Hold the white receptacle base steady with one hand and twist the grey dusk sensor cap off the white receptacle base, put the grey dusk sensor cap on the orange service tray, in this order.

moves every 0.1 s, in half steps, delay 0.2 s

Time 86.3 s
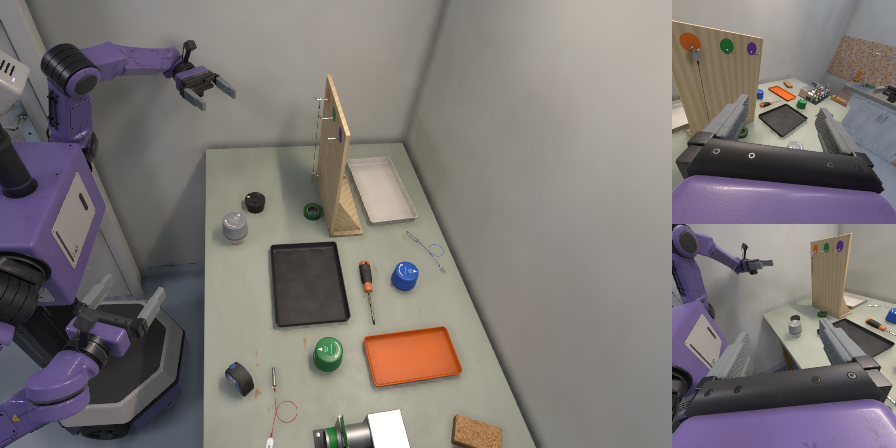C549 R425684365522513597598499478094e344721294 L441676509575507435435495424094e369641474

hold
R500496500 L500496500
R500488500e500488500 L500488500e500488500
R500474500e500474500 L500474500e500474500
R500458500e500458500 L500458500e500458500
R500444500e502448499 L500444500e497448500
R500434500e504442499 L500434500e494444499
R500436500e504442499 L500436500e496444498
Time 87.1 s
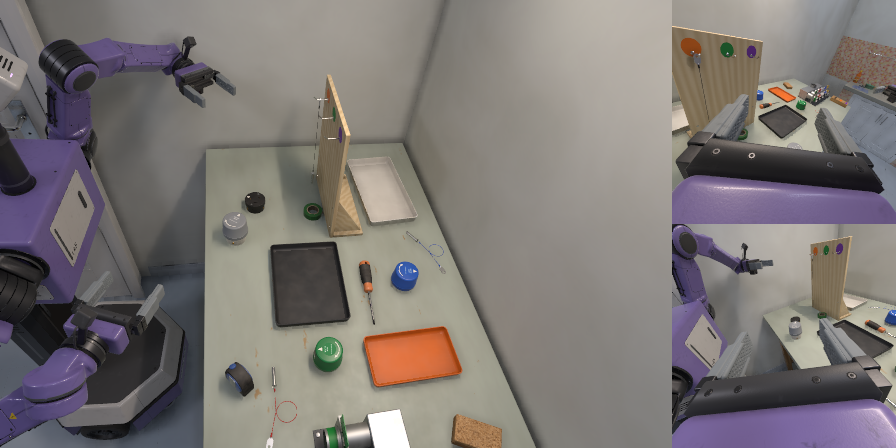C549 R426681364522513597598499478094e344718294 L441672509575507435435495424094e368638474

R498442501e502444499 L500442500e497444500
R498446501e500446500 L500446500e500446500
R500446500e500446500 L500446500e500446500
R500448500e500448500 L498448501e502446499
R500446500e500446500 L498448501e500446500
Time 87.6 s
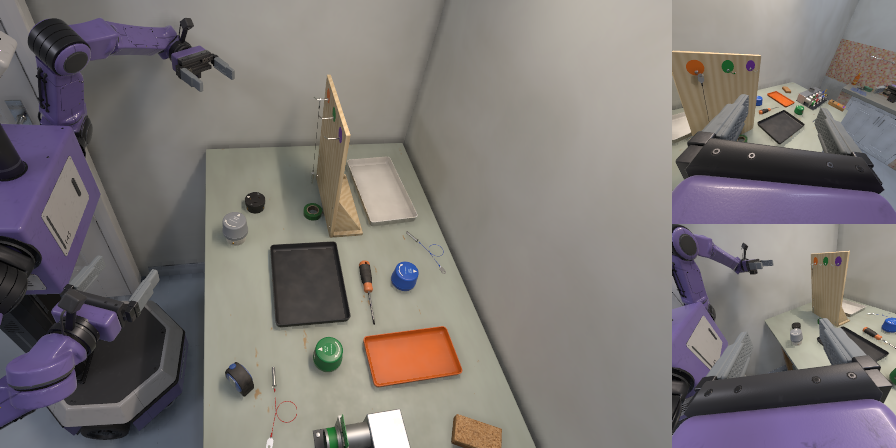C549 R425668365522513597598499478094e345706294 L441660509575507434435495424094e368626473

R500448500e500446500 L500448500e500446500
R500446500e500446500 L500446500e500446500
R500446500e500446500 L500444500e500446500
R500446500e500446500 L500444500e500446500
R500446500e500446500 L500446500e500446500
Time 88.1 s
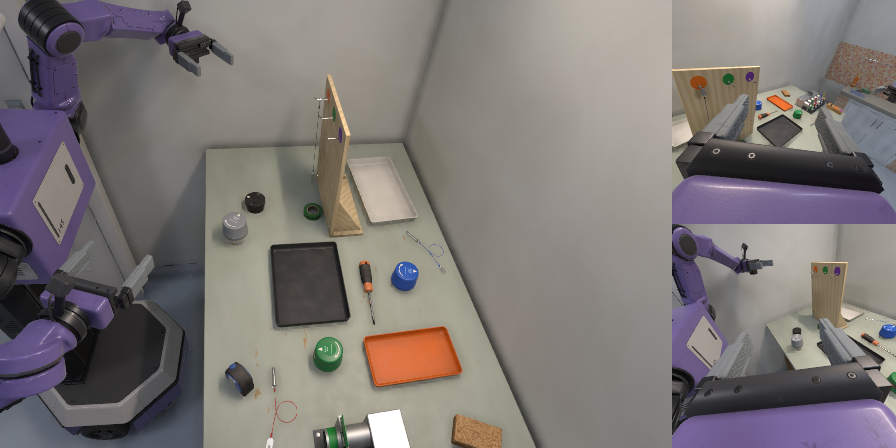C549 R425657364522513597598499478094e345695294 L441649509575507435435495424094e368615473

R500446500e500446500 L500448500e500446500
R500450500e498448501 L500452500e503446500
R498460501e494450502 L500460500e507448502
R498474501e494466502 L500474500e507464502
hold
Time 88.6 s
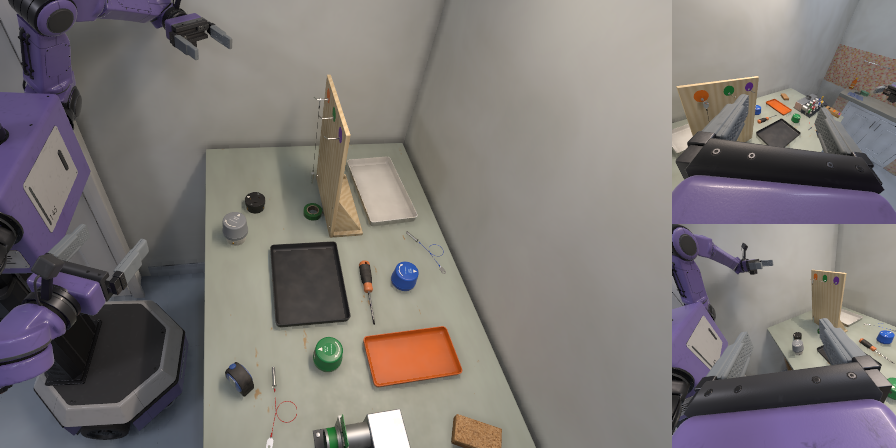C549 R426646364522513597598499478094e345684294 L441638509575507435435495424094e368604473

hold
hold
R506514511491498502500 L504516489497504500500
R510530525482494503500 L509538475496510498500e502496522
R515554546471490505500 L515570461493516498500e504494545
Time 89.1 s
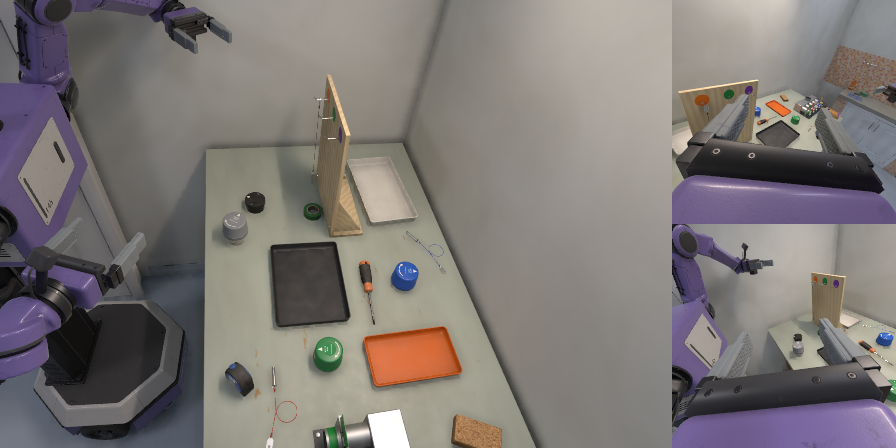C549 R425643365522513597598499478094e344680294 L441635509575507434435495424094e369600474

R519570561461488505500 L518592451492520499500e510494563
R522584574454488505500 L515606448492522499500e527504568
R521592580451490505500 L510614447493522498500e538512569
R520596588452494504500 L502618448493520498500e553524562
R519600594454496503500 L498618451496518498500e559532560
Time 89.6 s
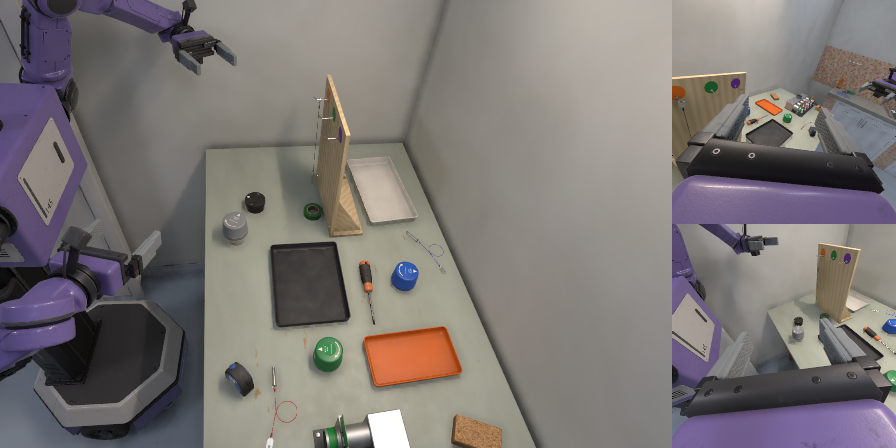C549 R428654373515532593599498484094e351674293 L444648502568503427427492432094e370599482

R517600601456500501500 L493620455497516500500e563538555
R517600603460502501500 L491622459500514500500e561544559
R515598605464508500500 L491624462501510502500e562550548
R515598605470512498500 L489624463504508502500e561554544
R515596605476516496500 L487624464508504504500
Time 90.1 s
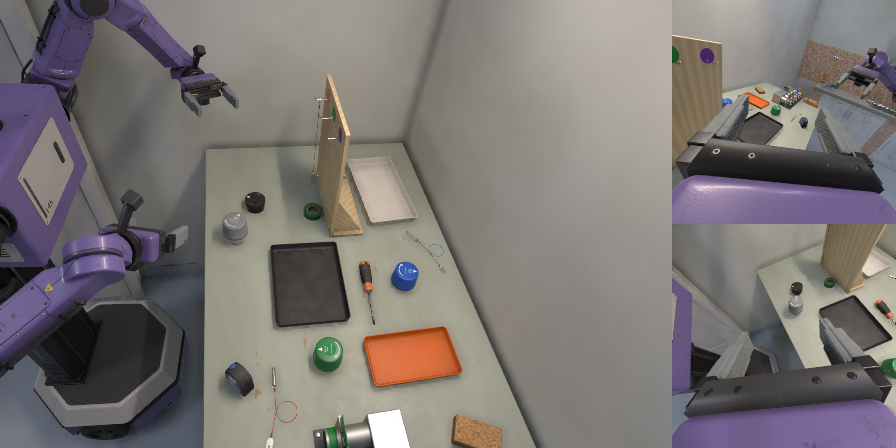C549 R432674393512561578599496488094e368664294 L444672491558499419419491442094e382606495

R515596605481520495500 L486624465511502504500
R517596603486524495500 L486626465512500506500e559566515
R518596605492528496500 L487628467513498507500
R518598605498532497500 L490630470517494509500e551568511
R519598604502536496500e610498597 L491630472520492510500
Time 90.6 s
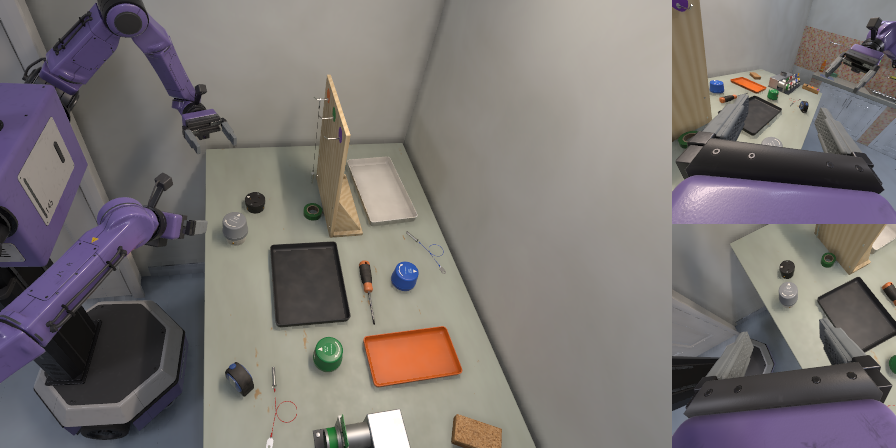C549 R436694414520574565597492479094e389655302 L441698484555504417417493445094e395618502

R520600601508540497500e605524603 L492630471521488511500e542566503
R520600598510544497500e599550608 L494630469523486513500e538568506
R522598594514546499500 L498630468525484513500e530564510
R521596590517546499500 L501628472525482513500e527564512
R521588577518544501500 L505618474525484513500e519558515
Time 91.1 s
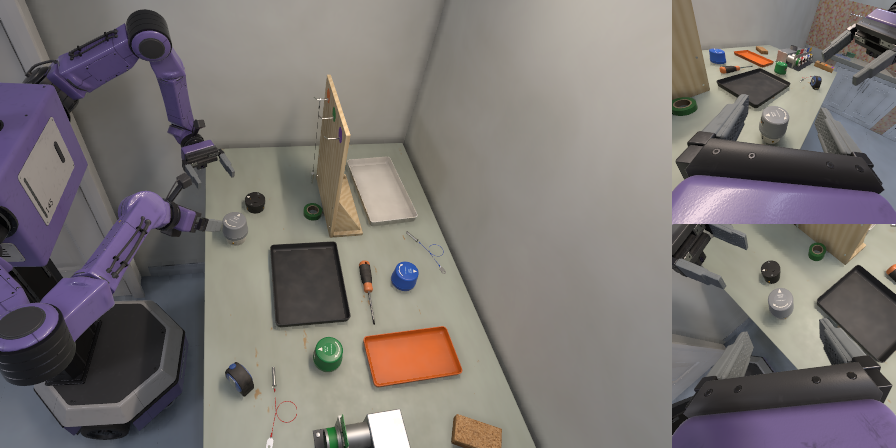C549 R440715435536573557589491456094e412655322 L440725478560518422421495439094e405633504

R520578563517538502500 L506602475523484513500e513552523
R517560545514532502500 L508580481519488511500e507540522
R513546530511524501500 L506560485515490509500
R508526517 L504536492
L502516496505496504500
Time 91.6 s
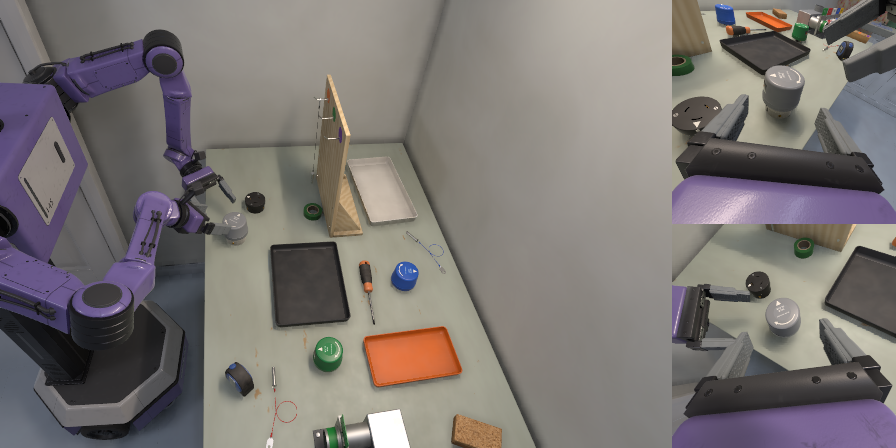C549 R444733450551568552573498432094e423671341 L441748472566535433429499430094e409645508

L500504497
hold
R500500500
hold
R506508505 L505506496
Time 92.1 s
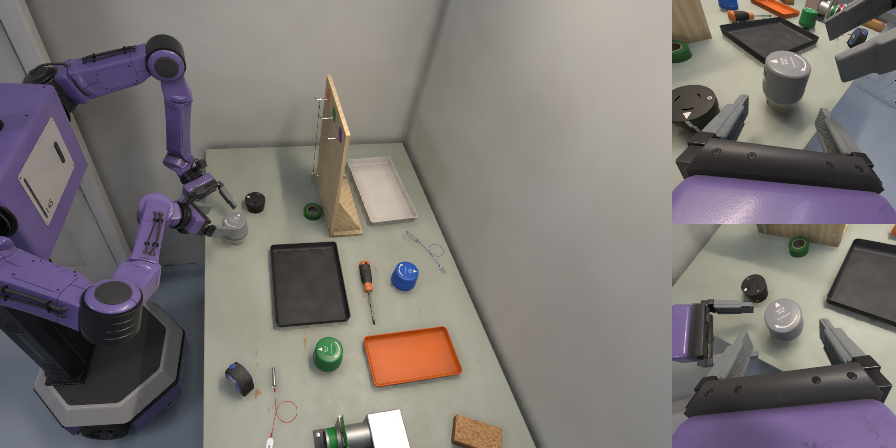C549 R445736452554567551569500427094e423674344 L441753471567539436431500428094e410647508

R517522515 L514516489
R529542528 L527532476e506532508
R542562541 L542546465e510548503
R545568546 L548548461
R543564543500502500500 L545538460
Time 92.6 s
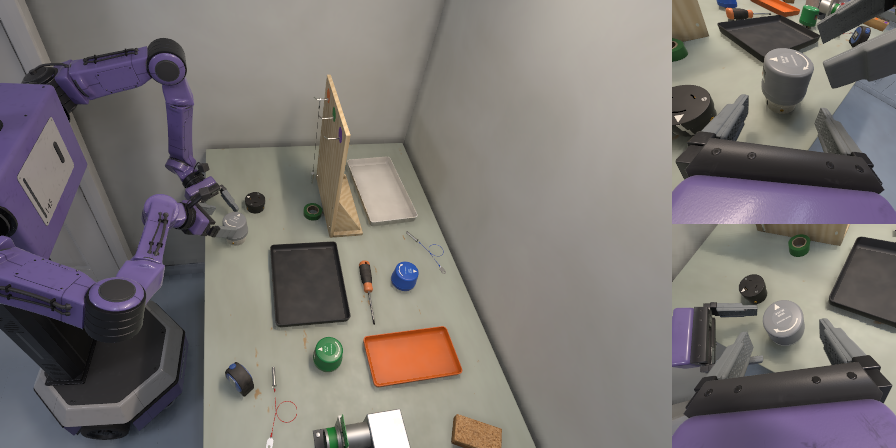C549 R448740455554567551569500427094e424676347 L444756469567539436431500428094e411649507

R534550532 L536524465
R524534522 L526512472
R515522513500500500500 L517504482
hold
hold
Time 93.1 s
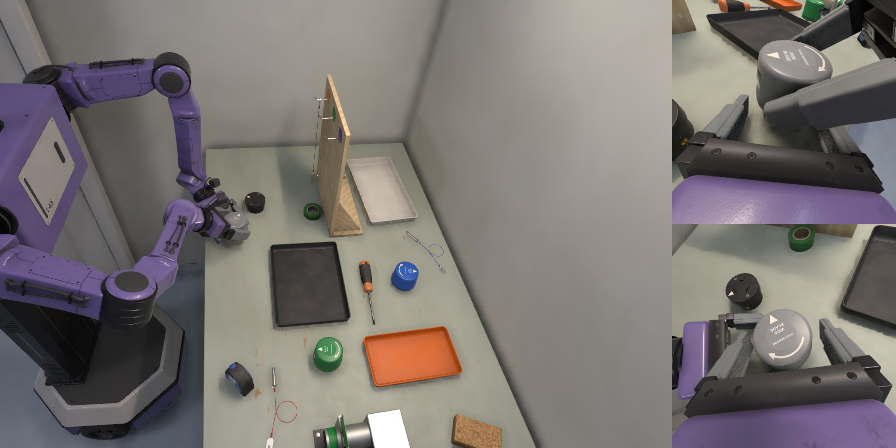C549 R456751462555567551568500427094e424684356 L452762462567539436431500428094e413657505

L502500499
hold
R500498500500500500460 L500500500500500500460
R500500500500500500460 L500500500500500500460
R500500500500500500460 L500500500500500500460
R500502500500500500490 L499498498500502500490
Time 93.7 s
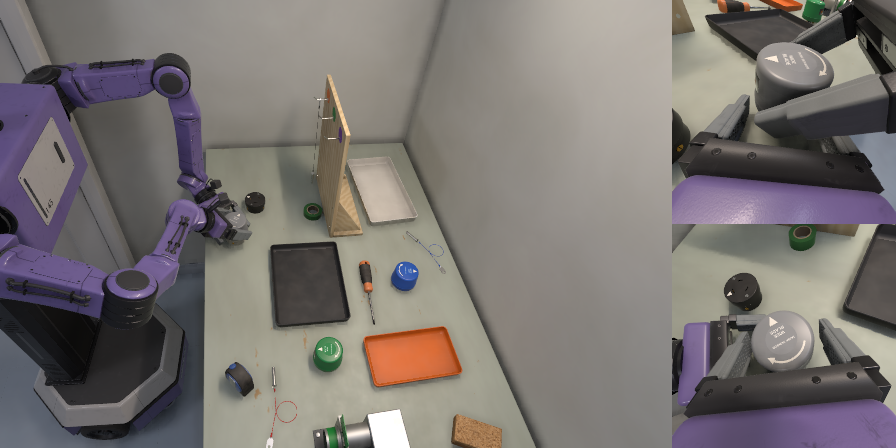C549 R456752463554567551568500427079e424685357 L453762461567539436431500428076e413657504

R500500500500500500490 L499498498500500500490
R500500500500500500490 L499498498500500500490
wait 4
R498498501
R500496503
R498496504500496500500
R498496504500490500500
R498496504500486500500
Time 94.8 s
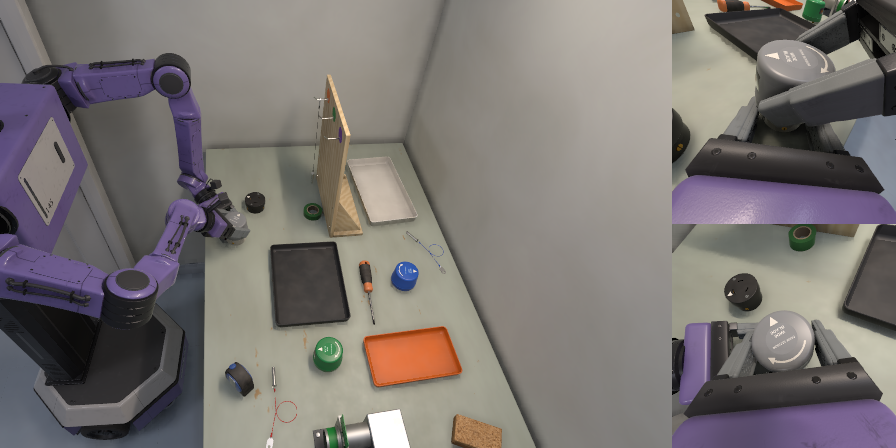C549 R456752463554567551568500427074e424684357 L453762461566539436431500428065e413657505

R497496502500484500500
R497498502500482500500
R497498502500482500500
R497498502500482500500
R497498502500482500500
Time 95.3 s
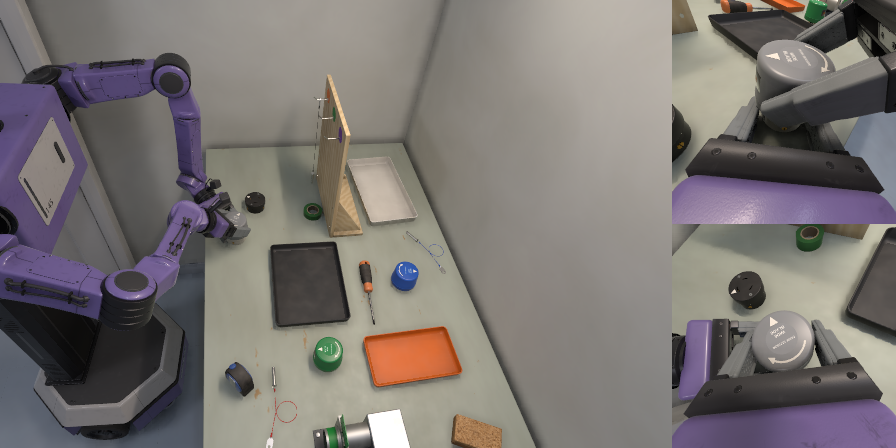C549 R456752463550567554573500432074e424684356 L453762461568539438432500426065e413657505

R497498502502480499500 L499500498502506499500
R497498502500480497500
R497498502499480498500
R497498502500480500500
R497498502500480500500
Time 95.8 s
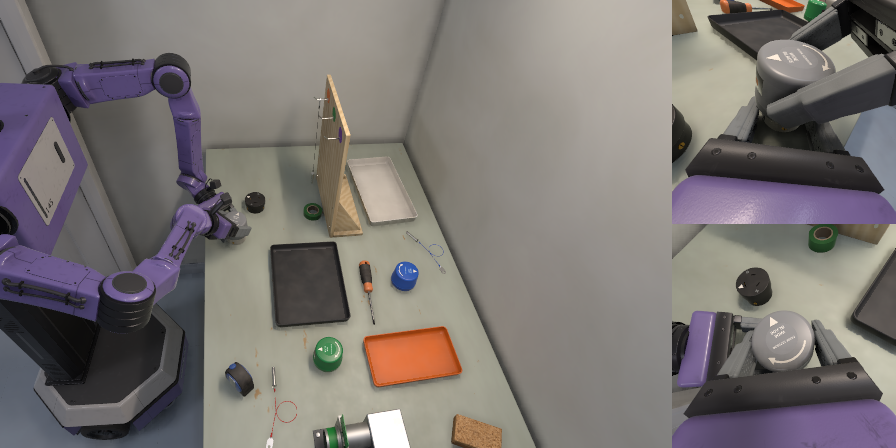C549 R456752464544567560580500441074e424682354 L453762461568539437432500427065e413657505

R496498501500480500500
R496498501500480500500
R496498501500480500500
R497498502500480500500
R498498501500480500500
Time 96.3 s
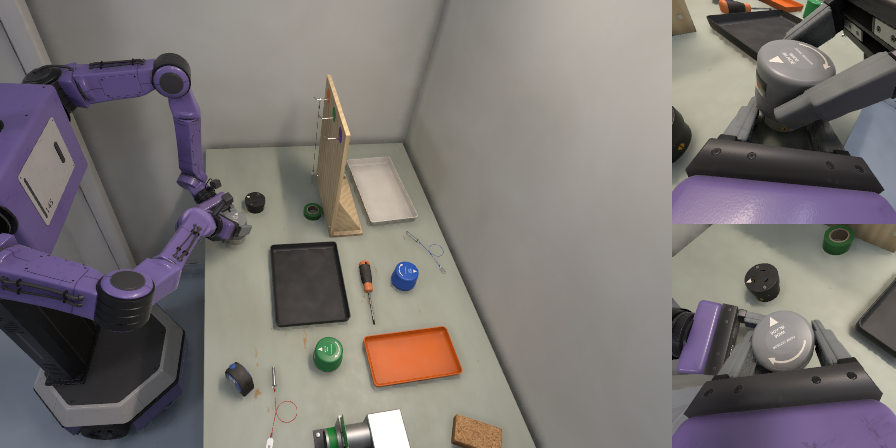C549 R455752464536567565587500451074e425679353 L453762461567539437431500427065e413657505

R498500501500480500500
R497500500500480500500
R497498500500488500500
R499496498500498500500
R500492500
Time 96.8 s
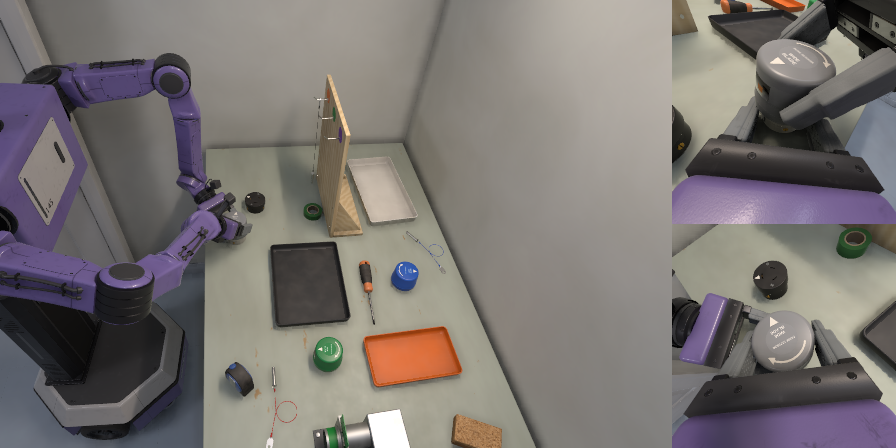C549 R455752464528567569592500462074e425675354 L453762461568539438432500426065e413657505

R500488500500502500500
hold
hold
hold
hold
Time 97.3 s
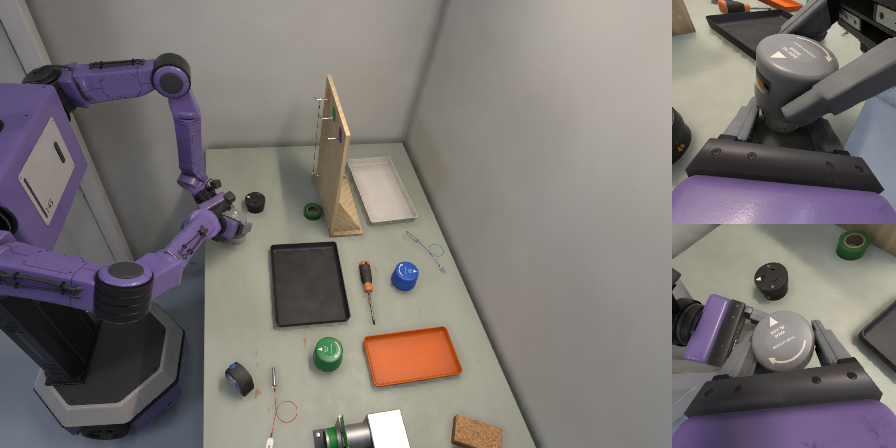C549 R455750464529567568592500461074e426673354 L453762461567539437431500428065e413657505

R500492500
R500484500
R500474500
R500468497
R510464487500508500500
R522458470500516500500
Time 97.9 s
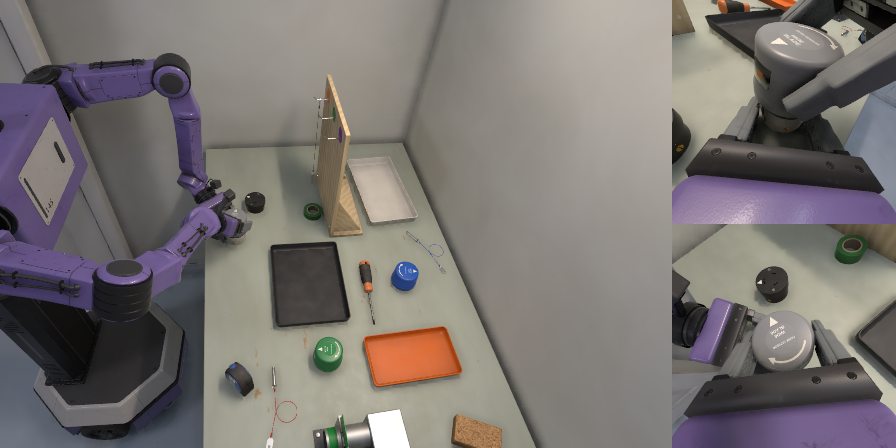C549 R455748464529567568592500461074e426671354 L453762461567539436431500428065e413657505

R543452444500526500500
R560446421500530500500 L500498500500500500523
R572444404500532500500
R579448396500532500500
R581454392500530500500 L500500500
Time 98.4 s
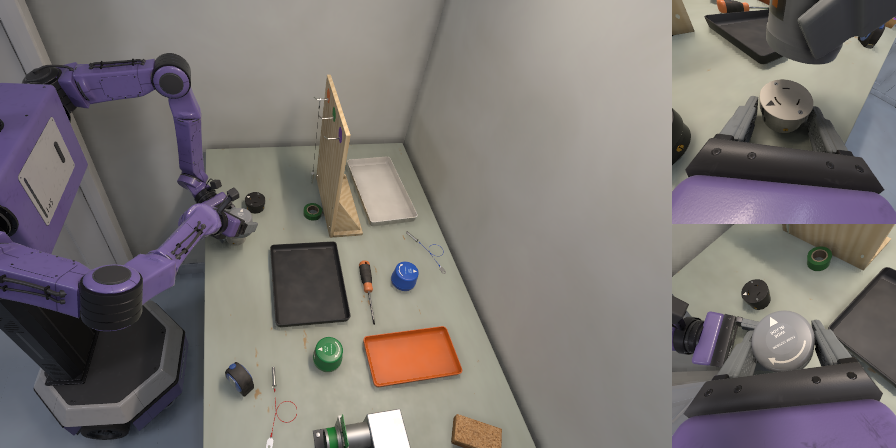C549 R462738455538567564586500449074e424667347 L453762461566539436431500428085e413657505

R584458392500528500500 L498500501
R582462391500526500500 L492494509
R584464390500526500500 L479484519
R583468388500524500500 L464466535e489464521
R583470388500524500500 L448448548501502502500e483444523
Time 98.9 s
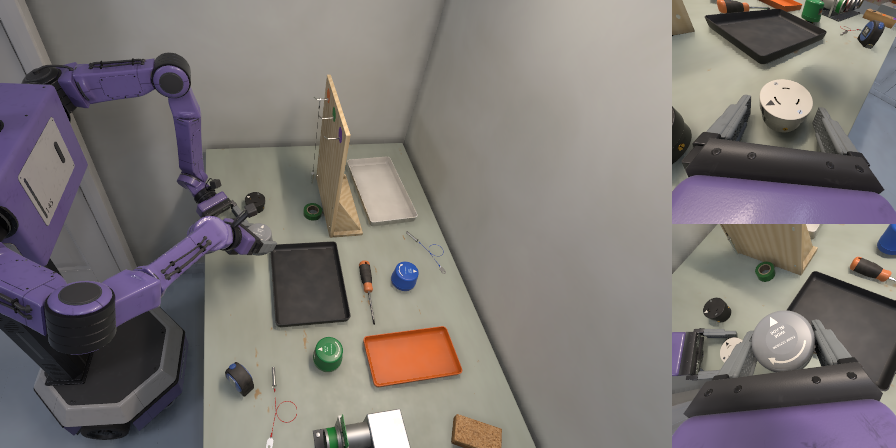C549 R479729433550567555574500433074e419660334 L452762462566539436431500428088e413657505

R583474388499524498500 L443434554505508506500
R582476386499526498500e478490469 L441424551510512510500
R583480385499526498500e482498473 L447418546513516513500
R585482384500526500500 L452414539515518513500
R585486384500526500500 L463420531515518513500
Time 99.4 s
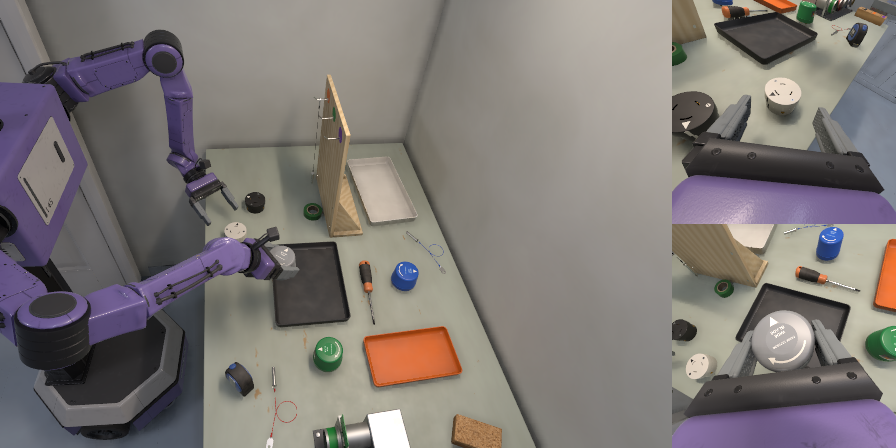C549 R496724410559567545561500421074e414655326 L442750471562544435428500431088e409645508

R585490384500528500500 L474432522514518512500e458410452
R583496385500528500500 L484456512e472444461
R583504385500530500500 Le486472475
R575510394499530498500
R566518409499530498500 L500498500
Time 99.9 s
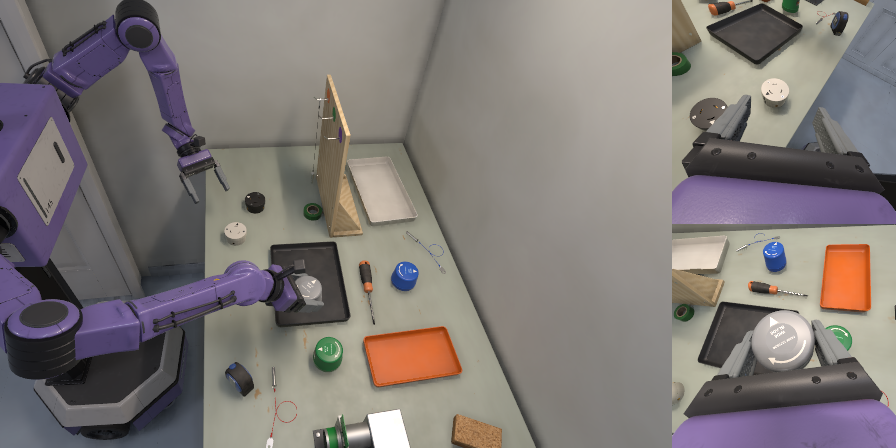C549 R513722386566567534545500411074e412656323 L436736476551554433421500439088e401624501

R550518431499526498500
R535518450500522500500
R519512473
hold
hold
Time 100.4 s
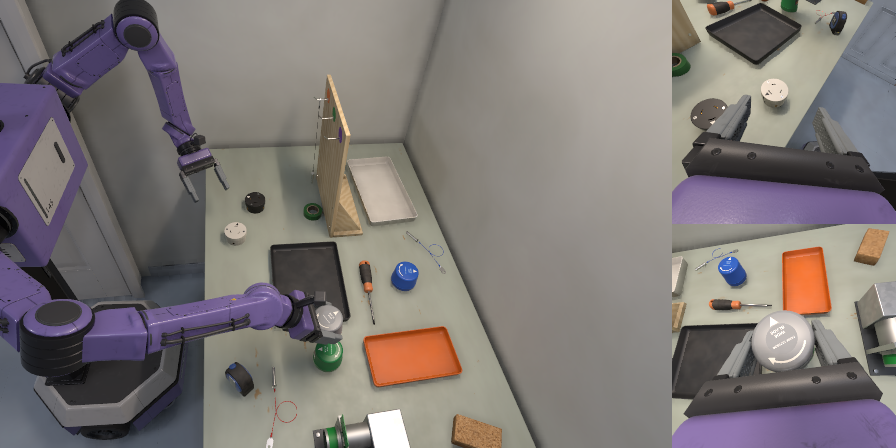C549 R525725370571567521528500404074e414659325 L436736476551554433420500439088e400623500

R500500500
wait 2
B503500500
B513500499
B528500499
B542500498
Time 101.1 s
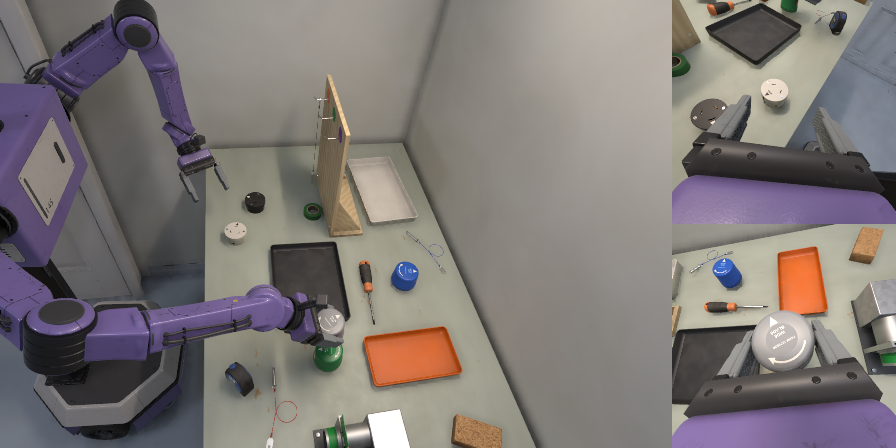C549 R526726369572567520526500404074e415660326 L436736476551554433420500439088e400623500

B554500497
B562500496
B565500496
B564500496
B560500496
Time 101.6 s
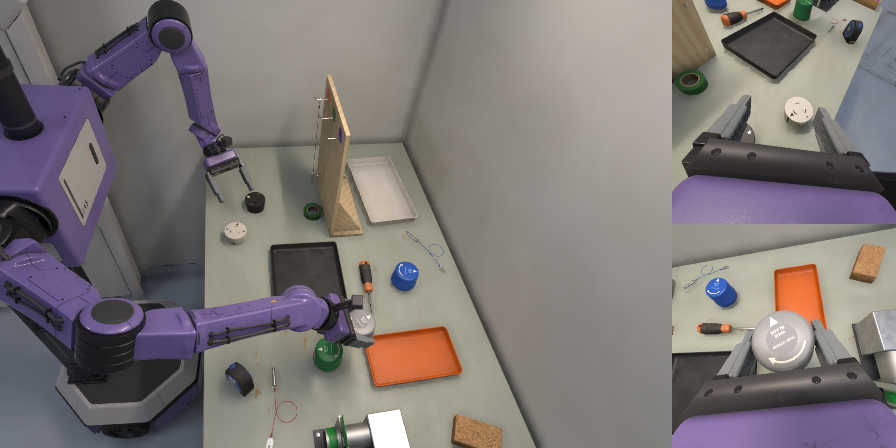C549 R547726370572567519526500403074e436660327 L458736477551554433420500440088e422623501

B552500497
R497498500 B540500498
L496498501 B526500499
hold
hold
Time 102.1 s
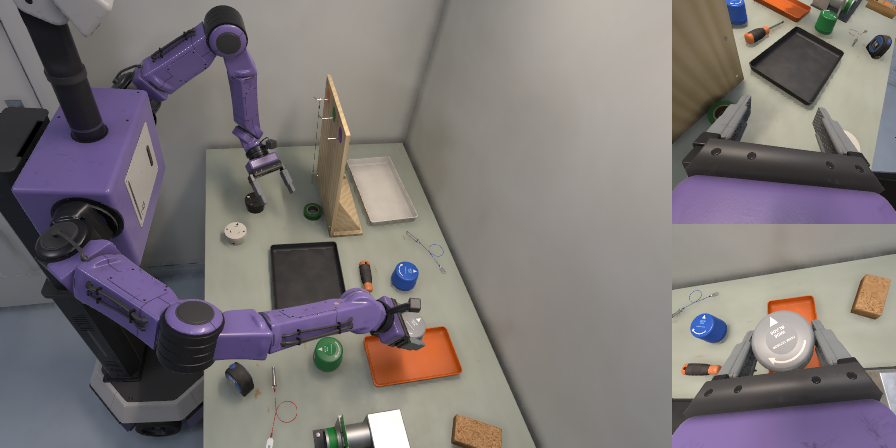C549 R575727370571567518525500403074e463660328 L487736479549554432419500441088e451623503

hold
hold
hold
R504506499
R500518500
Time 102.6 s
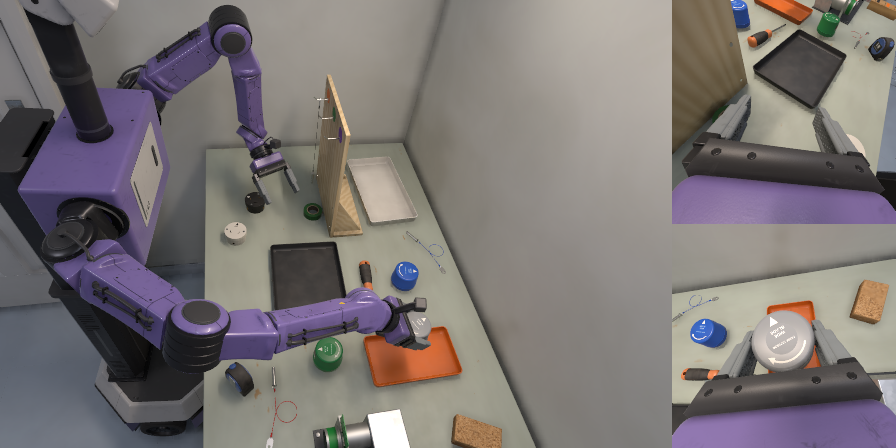C549 R576725370572567518525500403074e465660328 L488736479550554432419500441088e454623503

R496534501
R496558501
R497578500
R499590498
R499594498
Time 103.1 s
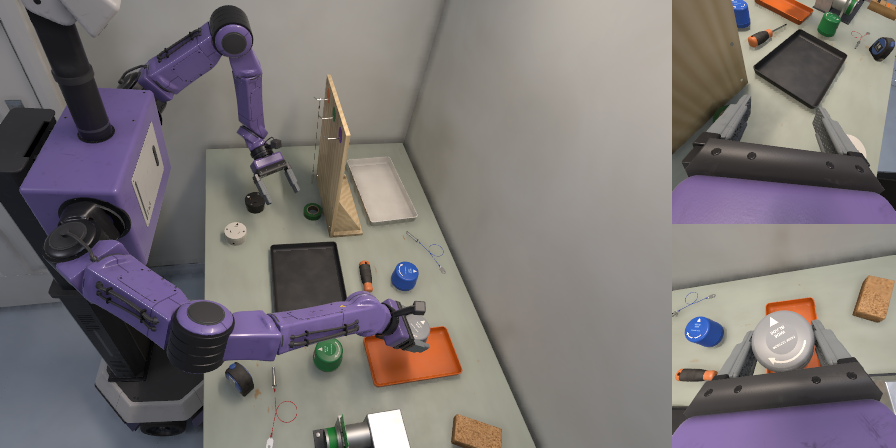C549 R577730370572567518525500403074e466662329 L488736479550554432419500441088e454623503

R499592498
R497590500
R498574501
R498558501
R500536500
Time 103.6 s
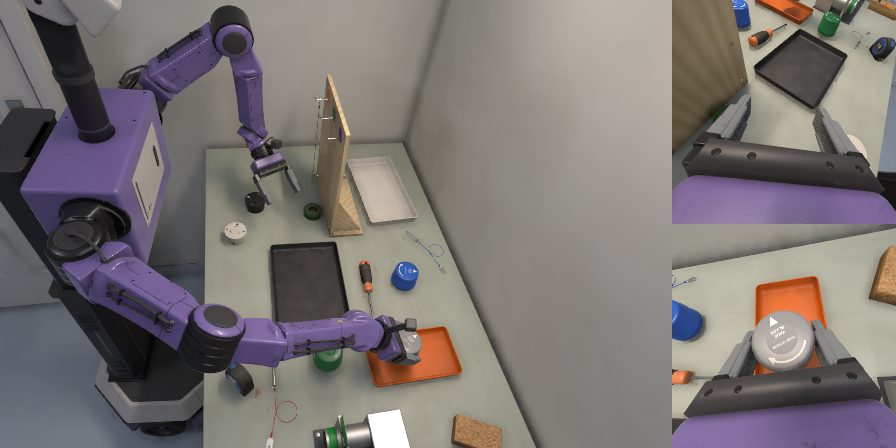C549 R577749370572567519525500403074e468672334 L489736479550554432419500441088e454623503

R499522498
R499510498
R498504501500500500515
hold
hold
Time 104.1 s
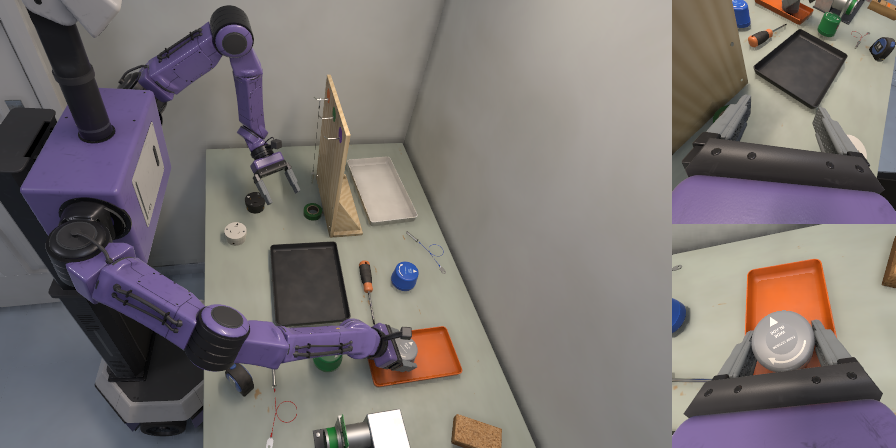C549 R577757370572567518525500403074e469677336 L489736479550554432419500441088e454623503

hold
hold
hold
hold
R488488497
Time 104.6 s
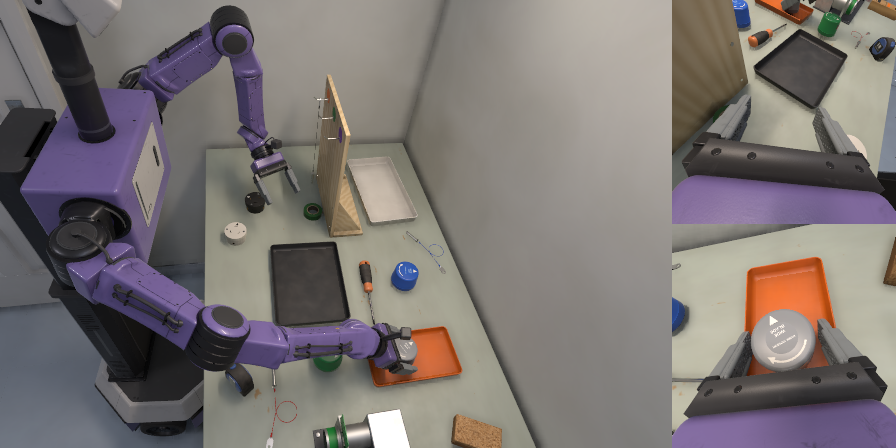C549 R576758370572567518525500403089e469677336 L489736479550554432419500441088e454624503

R471472492
R445444484
R424420480
R414400478
R416392479
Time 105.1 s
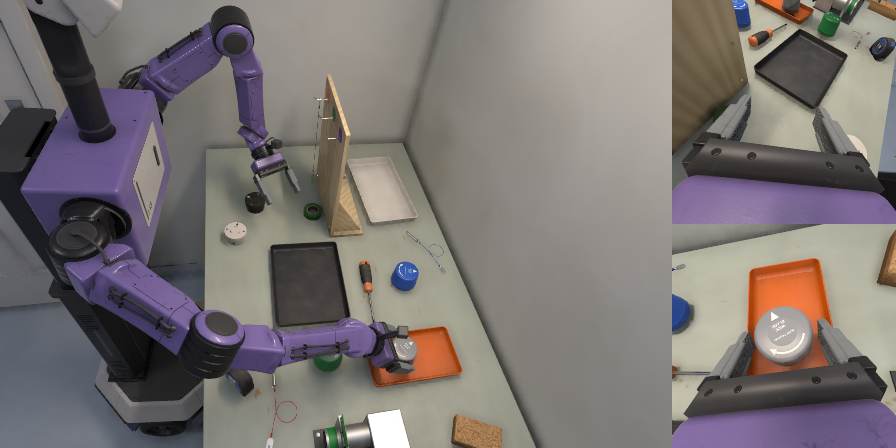C549 R573754369572567518525500403089e467675331 L489736479550554432419500441088e454624503

R432398484
R450414491
R471442495
hold
hold
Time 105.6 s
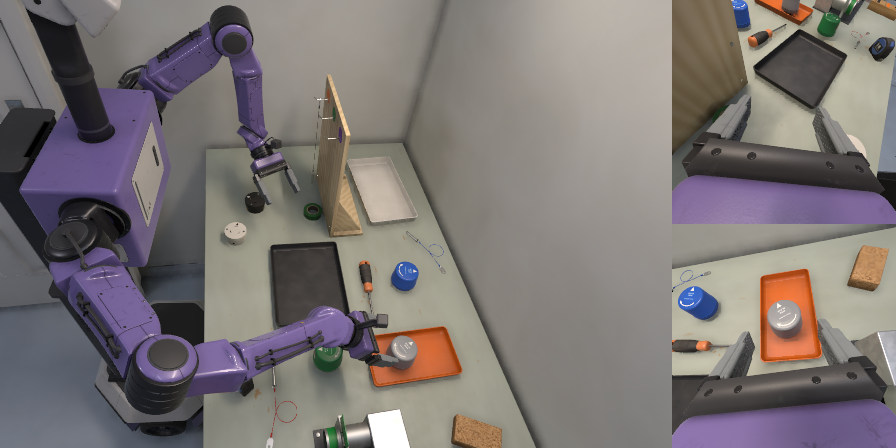C549 R558734365572567518525500403089e453664314 L488736479550554432419500441088e454624503

R499500498
hold
hold
hold
hold
R501500502
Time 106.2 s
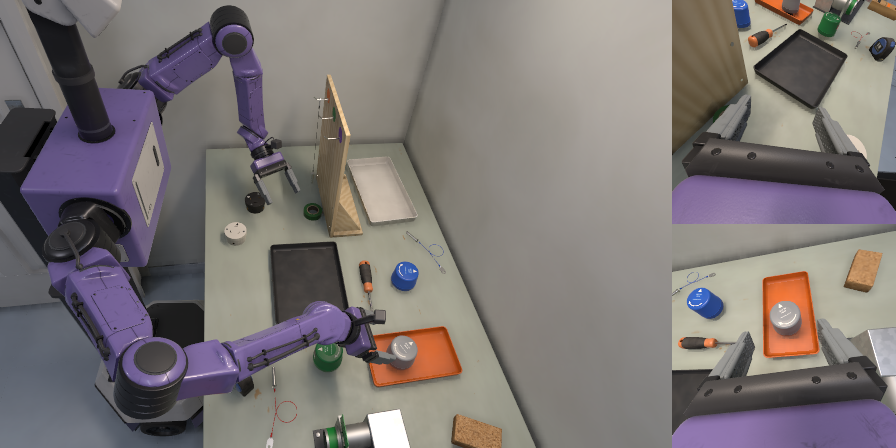C549 R556730365572567518525500403089e451662312 L489736479550554432419500441088e454623503

hold
hold
hold
hold
hold
hold
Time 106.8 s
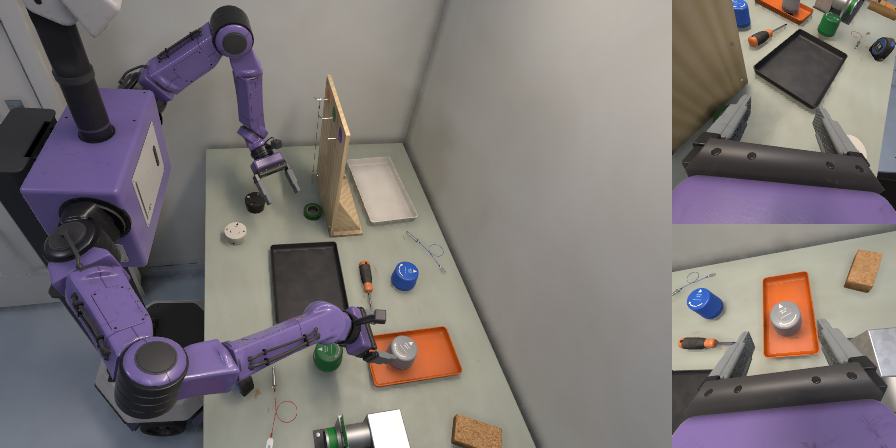C549 R556730365572567518525500403089e451662313 L489736479550554432419500441088e454623503

hold
hold
hold
hold
hold
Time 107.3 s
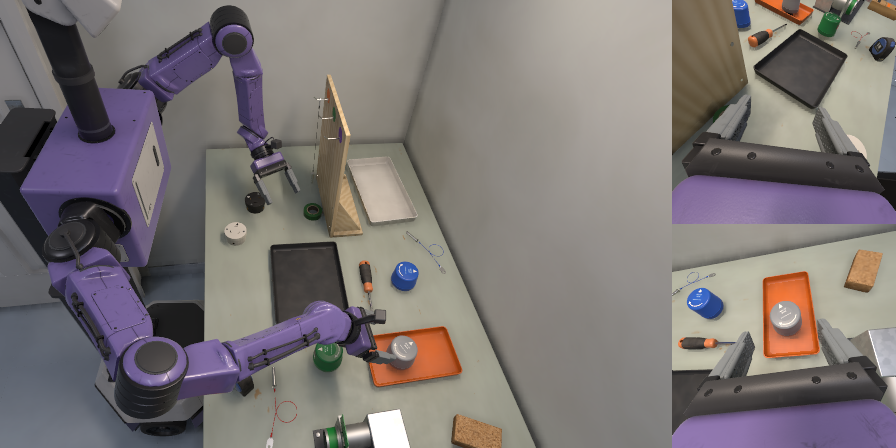C549 R556730365572567518525500403089e451662313 L489736479550554432419500441088e454623503

done
